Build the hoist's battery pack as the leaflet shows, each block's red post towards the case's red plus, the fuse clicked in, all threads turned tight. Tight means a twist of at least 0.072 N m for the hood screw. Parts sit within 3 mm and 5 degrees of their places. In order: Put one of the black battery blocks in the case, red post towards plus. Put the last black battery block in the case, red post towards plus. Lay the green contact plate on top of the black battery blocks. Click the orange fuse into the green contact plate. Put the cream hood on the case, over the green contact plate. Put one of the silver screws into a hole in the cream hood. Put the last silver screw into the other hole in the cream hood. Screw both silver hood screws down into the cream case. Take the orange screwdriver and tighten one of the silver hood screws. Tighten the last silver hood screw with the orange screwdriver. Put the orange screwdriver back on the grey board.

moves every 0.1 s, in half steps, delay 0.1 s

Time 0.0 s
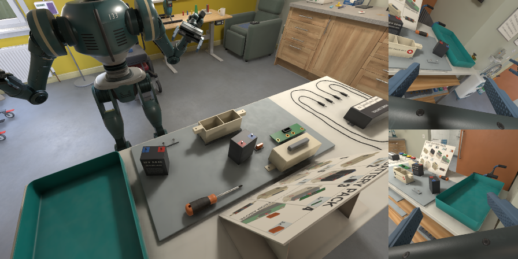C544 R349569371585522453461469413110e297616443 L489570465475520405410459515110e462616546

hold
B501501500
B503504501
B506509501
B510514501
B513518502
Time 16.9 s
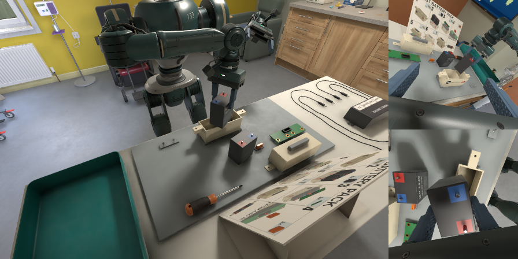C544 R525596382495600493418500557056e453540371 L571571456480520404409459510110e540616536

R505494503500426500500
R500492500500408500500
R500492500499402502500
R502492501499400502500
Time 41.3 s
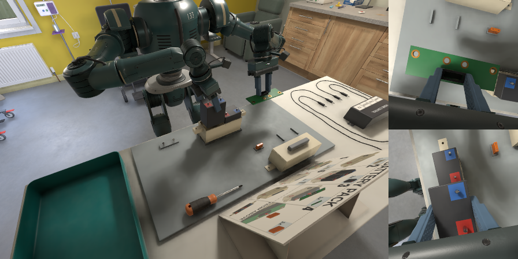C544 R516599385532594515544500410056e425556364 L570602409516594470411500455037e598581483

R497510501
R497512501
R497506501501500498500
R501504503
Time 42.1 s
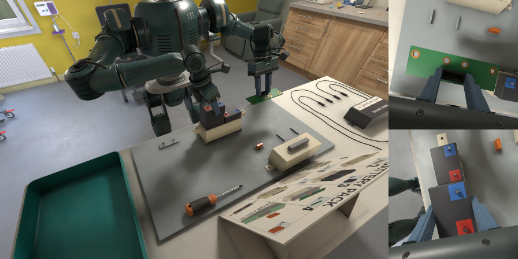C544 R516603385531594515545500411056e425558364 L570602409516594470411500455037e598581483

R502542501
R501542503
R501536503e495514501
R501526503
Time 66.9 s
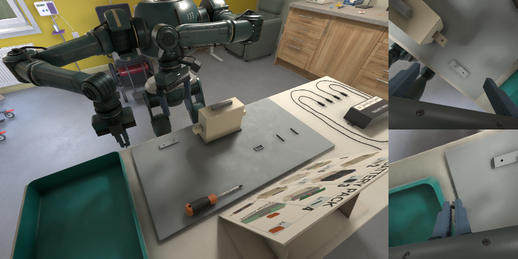C544 R439611351500600500592500539008e372555383 L484594376507599490446495416108e546544418

L472606493508474507500
L472604493509474508500
L476590493508478507500e472570500
L481568496504484505500e482552503
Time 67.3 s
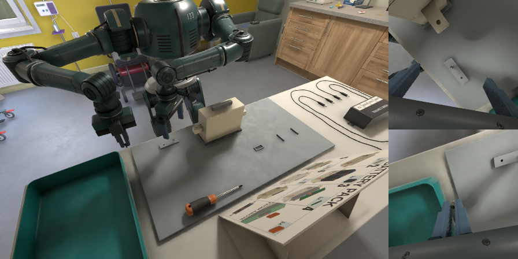C544 R439611351500600500592500539008e372555383 L478617374502600498464499407108e540558416

L488542497502490504500e487526502
L496516500e495514501
L500502500e502502501
hold
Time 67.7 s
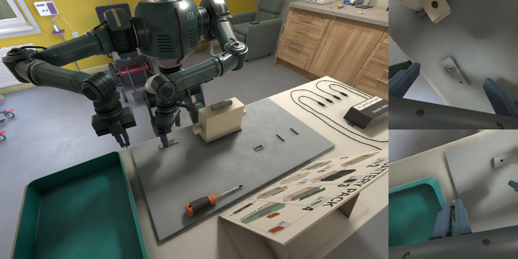C544 R439611351500600500592500539008e372554383 L475625374500600500470500405108e536566417

hold
hold
L499518506500502500460
L498536511500502500460
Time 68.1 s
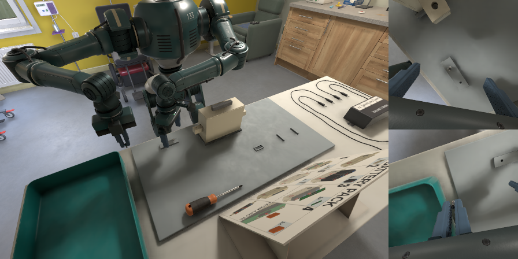C544 R439611351500600500592500539008e372555383 L476625374500600500470500405108e536566417

L498540508500500500460
L499532502500500500460
L499516502500500500460
L501506503500500500460
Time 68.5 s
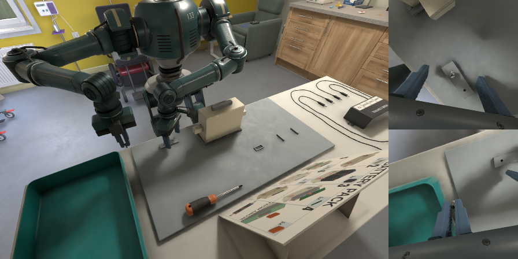C544 R439611351500600500592500539008e372555383 L475633375500600500469500405076e536570417

L500500500499500502460
L500500500500500500462
hold
hold
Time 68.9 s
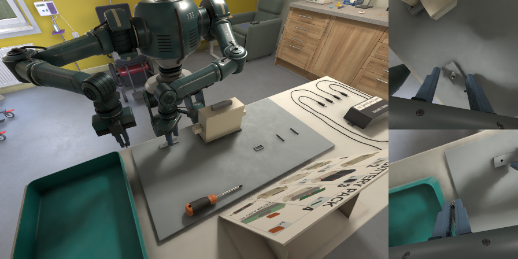C544 R439611351500600500592500539008e372555383 L475634375500600500469500405040e536570418

hold
hold
hold
L500500500500500500476
hold
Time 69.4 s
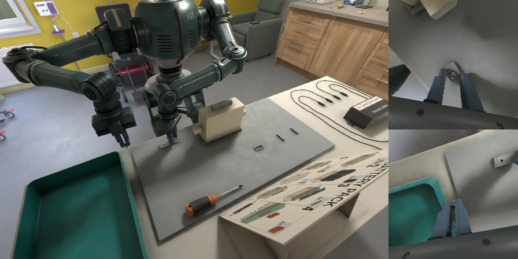C544 R439611351500600500592500539008e372555383 L475634375500600500469500405024e536570417

hold
hold
hold
hold
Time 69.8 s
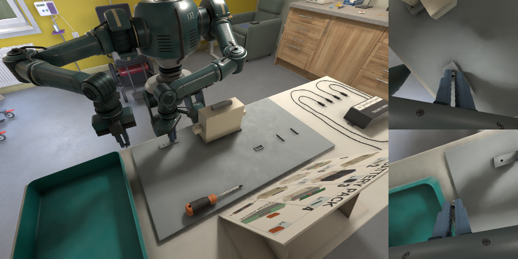C544 R439611351500600500592500539008e372555383 L475634375500600500469500405008e536570417

L500486500
L501462498
L501436498
L500414500
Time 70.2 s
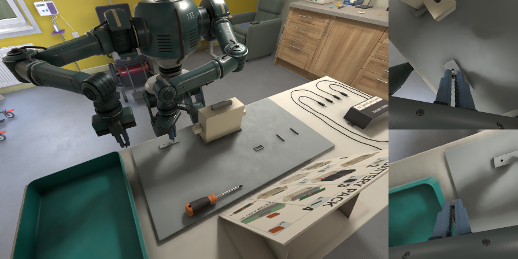C544 R439611351500600500592500539008e372555383 L475628375500600500469500405008e537568417

L500402500
L501398498
L500398500
L500398500
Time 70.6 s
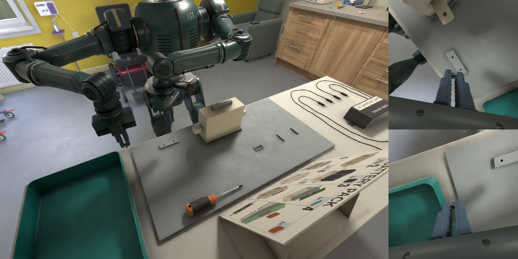C544 R439611351500600500592500539008e372555383 L475606375500600500469500405008e538557416

R511500504498494499500 L510402503500496500500e505442503
R530500513500484500500 L529408510500490500500e524430510
R550500522500476500500 L554426518500484500500e551426520
R566500529500470500500 L580456526502478501500e576452528
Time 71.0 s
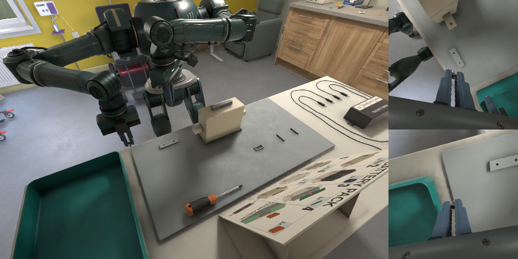C544 R444611352500600500589500546008e373554382 L480584377500600499474499404008e540544417

R574500532500464500500 L592480533502474501500
R576500533500462500500e556496463 L598494534502472501500
R575500534500462500500e562496465 L598500534501472498500
R575500534500464500500e566498467 L597502536501472498500
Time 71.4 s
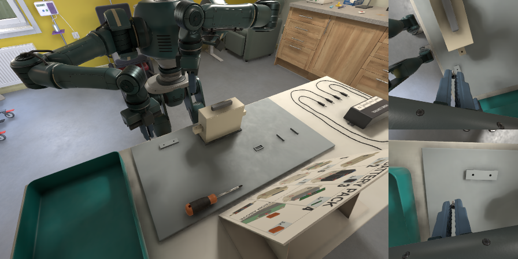C544 R460611360500600500573500568008e384555374 L500580384499600500493499400008e559537424

R575502534500464500500e566498469 L597502536501472498500
R576500533500462500500 L598500534500472500500
R576498533500462500500 L598500534500472500500e569488568
R576498533500464500500 L597500536503472499500e565482575
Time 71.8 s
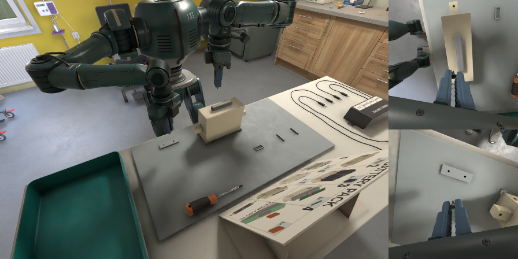C544 R477612367500600500550500587008e400554367 L522580392500600499515499401008e577538437

R573500533500464500500 L595504535503474499500
R573502533500464500500 L594516534500474500500
R565500528500468500500 L580542530500476500500
R548500521498476499500 L555570521501484498500
